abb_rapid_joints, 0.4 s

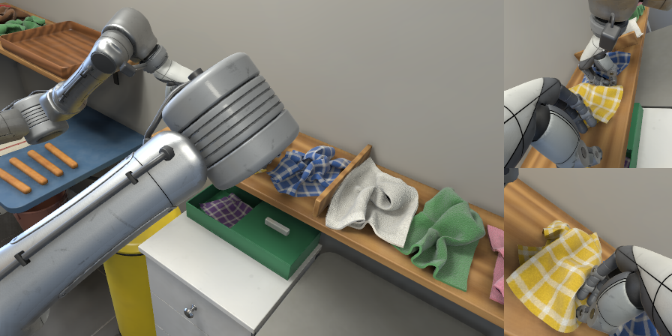R joints 121 48 -126 104 71 -39 91, 741 -113 1096, 3 0 -100, 100 5 3, 7, tips 17 40 134, 26 63 135, 7 64 135, -11 43 71. L joints 67 30 -27 107 60 -96 25, 673 42 1168, 5 -5 -100, -73 67 -7, 28, tips 15 -29 134, 25 -73 136, 7 -72 135, -11 -43 71. Torso joints 724. Base. Camera 162 -572 1637, 62 51 -60, 67 -74 7
T_ROB_R: MoveAbsJ [120.7,47.5,-125.8,103.8,71.0,-38.7,90.6], vmax, fine, tool0;
T_ROB_R: g_MoveTo 7.1;
T_ROB_R: Set_thumb [16.9,40.2,133.6];
T_ROB_R: Set_index [25.6,63.4,135.5];
T_ROB_R: Set_middle [6.6,63.6,135.4];
T_ROB_R: Set_ring [-10.6,42.9,70.8];
T_ROB_L: MoveAbsJ [66.8,30.2,-26.8,106.9,59.5,-96.1,24.8], vmax, fine, tool0;
T_ROB_L: g_MoveTo 27.8;
T_ROB_L: Set_thumb [15.0,-28.7,134.1];
T_ROB_L: Set_index [25.2,-73.1,135.5];
T_ROB_L: Set_middle [6.8,-72.3,135.1];
T_ROB_L: Set_ring [-10.7,-43.4,71.0];
Set_torso [723.7];
Set_base [0.0,0.0,0.0];

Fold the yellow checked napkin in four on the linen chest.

T_ROB_R: MoveAbsJ [120.7,47.5,-125.8,103.7,71.2,-38.7,90.3], vmax, fine, tool0;
T_ROB_R: g_MoveTo 15.4;
T_ROB_R: Set_thumb [15.8,32.5,135.6];
T_ROB_R: Set_index [26.0,63.8,135.5];
T_ROB_R: Set_middle [6.5,63.7,135.2];
T_ROB_R: Set_ring [-10.6,42.9,70.9];
T_ROB_L: g_MoveTo 28.1;
T_ROB_L: Set_thumb [14.7,-28.5,134.1];
T_ROB_L: Set_middle [6.8,-72.5,135.2];
T_ROB_L: Set_ring [-10.7,-43.4,70.4];
